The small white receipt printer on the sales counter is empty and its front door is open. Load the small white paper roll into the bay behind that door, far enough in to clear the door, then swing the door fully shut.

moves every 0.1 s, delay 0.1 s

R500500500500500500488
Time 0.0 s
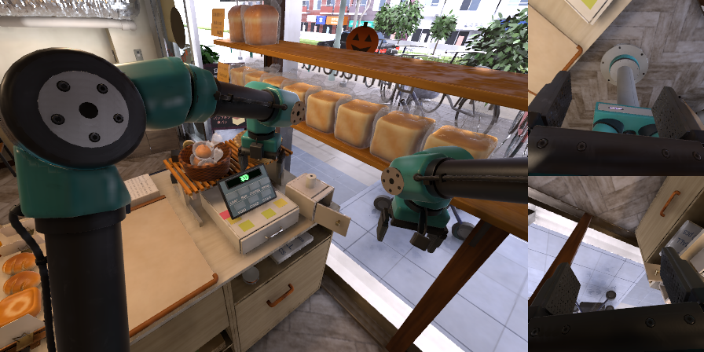C535 R583613342500600499405500530094 L500595390500600501595500469094

R495505503499501501500
R488512508498503503500
R478521514497505505500
R470528518495506506500
R465533522494506507500
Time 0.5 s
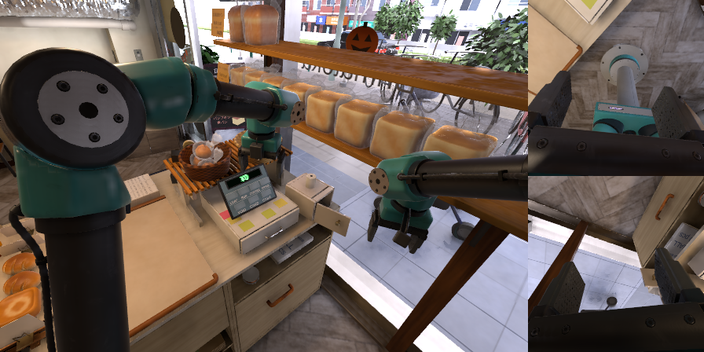C535 R574621348494600495407496536082 L500595390500600501595501469094

R464534523494507507500
R464533523495508508500
R464534524495508508500
R465534525494508508500
R465534527494508509500
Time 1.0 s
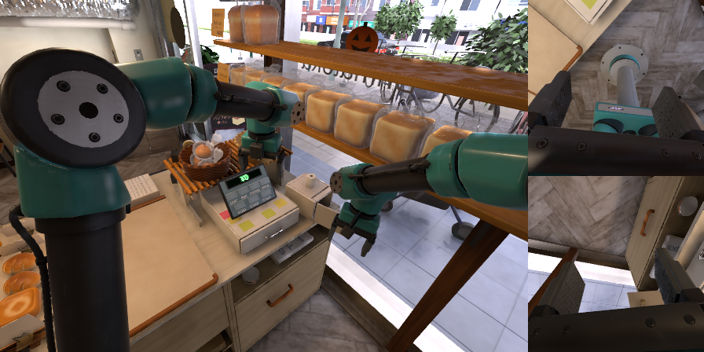C535 R555640360479597486414488550082 L500595390500600501595501469094

R466533528494508509500
R468532530494509509500
R470531534493510510500
R474529537493511511500
R479526541493511512500
